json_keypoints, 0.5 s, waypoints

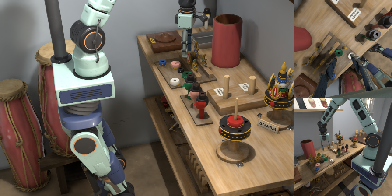R 477 170 171, 0 -1 -100, -52 -85 1, 60. Base. Camera -64 -1462 1045, 17 82 -55, 97 -23 -4
{"arm": {"points": [477.0, 171.3, 290.7, 497.6, 204.1, 170.3, 455.8, 136.2, 171.1]}, "base": [0.0, 0.0, 0.000]}

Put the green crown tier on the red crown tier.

{"arm": {"points": [480.2, 196.4, 191.1, 501.4, 230.3, 71.2, 459.8, 162.3, 71.1]}, "base": [-0.1, 0.0, 0.000]}
